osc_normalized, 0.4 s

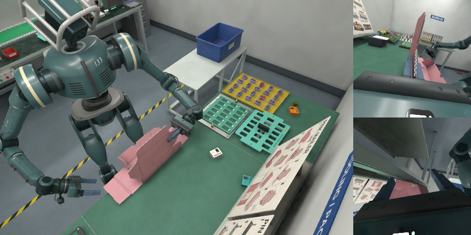R 378 -195 798, 26 79 -56, -90 -2 -44, 95. L 445 186 951, 27 -96 0, -96 -27 0, 2. Base. Camera 991 -72 1755, -58 33 -74, 55 84 -6

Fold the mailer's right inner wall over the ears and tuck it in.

[0.001, 0.014, -0.136, -0.003, -0.004, 0.000, -0.73, 0.000, 0.000, 0.000, 0.000, 0.000, 0.000, 1.00, 0.000, 0.000, 0.000]
